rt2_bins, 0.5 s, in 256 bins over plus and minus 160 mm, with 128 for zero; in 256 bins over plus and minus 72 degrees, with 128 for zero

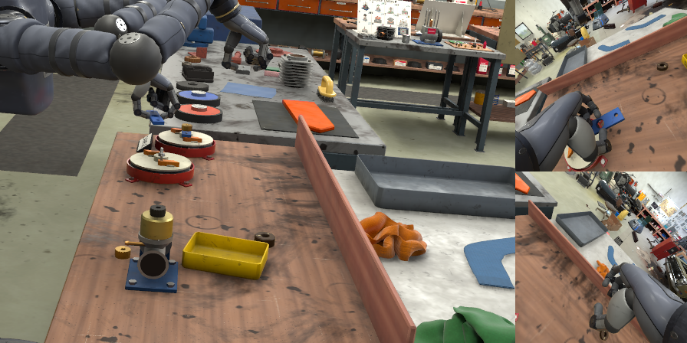R 573 -115 310, 1 0 -100, 97 24 1, 20, tips 17 22 107, 17 72 108, 6 43 74, -10 40 66, -21 39 59. L 382 -87 176, 4 -17 -98, -97 -22 0, 12, tips 17 -28 107, 17 -64 108, 6 -45 63, -10 -42 56, -22 -42 51. Camera 431 -1893 635, 10 95 -29, 99 -7 11

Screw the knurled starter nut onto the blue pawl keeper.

0 74 45 82 128 128 73 201 128 128 128 128 128 128 128 128 128 128 128 128 128 128 128 134 172 97 128 128 121 255 128 128 128 128 128 128 128 128 128 128 128 128 128 128 128
